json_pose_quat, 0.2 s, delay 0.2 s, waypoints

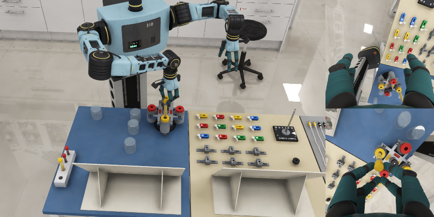R 356 26 236, 1 1 -100, -100 -6 -1, 14, tips 19 -17 131, 19 14 131, -19 7 130, -19 -4 130. L 303 390 305, 0 0 -100, 96 -26 0, 112, tips 19 66 131, 19 -66 131, -19 -66 131, -19 66 131. Base. Camera 1329 -541 1226, -64 35 -68, 46 89 2
{"right": {"position": [0.356, 0.026, 0.236], "rotation": [0.005, -0.729, 0.684, -0.001], "gripper": 0.014, "thumb": [0.019, -0.017, 0.131], "index": [0.019, 0.014, 0.131], "middle": [-0.019, 0.007, 0.130], "ring": [-0.019, -0.004, 0.130]}, "left": {"position": [0.303, 0.390, 0.305], "rotation": [0.000, -0.795, -0.606, 0.001], "gripper": 0.112, "thumb": [0.019, 0.066, 0.131], "index": [0.019, -0.066, 0.131], "middle": [-0.019, -0.066, 0.131], "ring": [-0.019, 0.066, 0.131]}, "base": [0.000, 0.000, 0.000]}

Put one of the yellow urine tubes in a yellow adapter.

{"right": {"position": [0.353, 0.027, 0.205], "gripper": 0.000, "thumb": [0.019, -0.009, 0.128], "index": [0.019, 0.001, 0.126], "middle": [-0.019, -0.004, 0.125], "ring": [-0.019, 0.007, 0.124]}, "left": {"rotation": [0.000, -0.797, -0.604, 0.001]}}
